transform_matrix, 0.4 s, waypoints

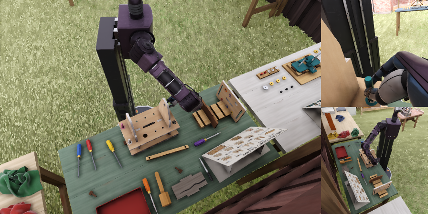R 202 -185 170, -69 -26 -68, -39 92 4, 1, tips 13 31 104, 14 50 105, 5 38 53, -9 36 47, -18 35 43. Base. Camera 112 -837 1300, 3 49 -87, 100 -5 1
matrix: -0.613 -0.387 -0.689 0.202 -0.287 0.921 -0.263 -0.185 0.737 0.036 -0.675 0.170; gripper: 0.001; thumb: 0.013 0.031 0.104; index: 0.014 0.050 0.105; middle: 0.005 0.038 0.053; ring: -0.009 0.036 0.047; little: -0.018 0.035 0.043
base: 0.000 0.000 0.000

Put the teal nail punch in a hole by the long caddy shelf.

matrix: -0.614 -0.387 -0.688 0.202 -0.286 0.921 -0.263 -0.185 0.736 0.035 -0.676 0.164; gripper: 0.000; thumb: 0.015 0.047 0.098; index: 0.016 0.035 0.099; middle: 0.005 0.037 0.054; little: -0.018 0.034 0.044
